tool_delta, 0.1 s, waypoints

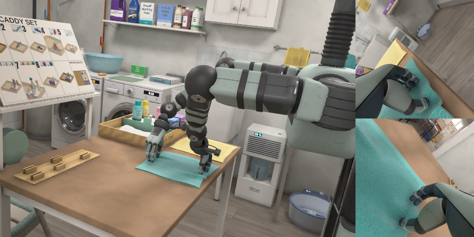R -35 466 1140, -1 100 1, -45 0 -89, 37, tips 13 15 104, 20 65 105, 5 65 105, -8 34 54. L 154 465 1061, 0 100 0, -46 0 -89, 35, tips 13 -18 104, 18 -65 105, 4 -66 105, -11 -63 102. Base. Camera 480, 3 25 97, 99 -12 0

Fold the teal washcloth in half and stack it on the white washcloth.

R500499504502500500463t503530491i499483497m500485496r500500498 L501501503501500500465t502473491i499518496m500511498r500504500 B499500500
